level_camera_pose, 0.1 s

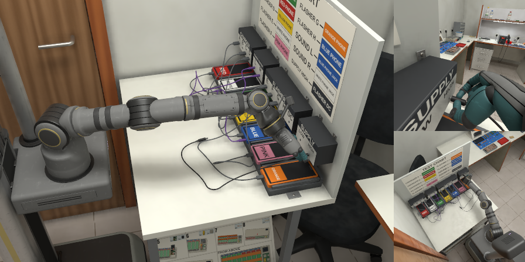R 300 838 862, 61 78 12, 19 0 -98, 0, tips 14 30 90, 15 47 92, 6 38 53. Base. Camera 1760, -1 65 76, 100 1 0
R575709465561578512519500402000t500500500i500500500m500500500 B500500500

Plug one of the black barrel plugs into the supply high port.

R576709466563576513520501402000t505518489i504482487
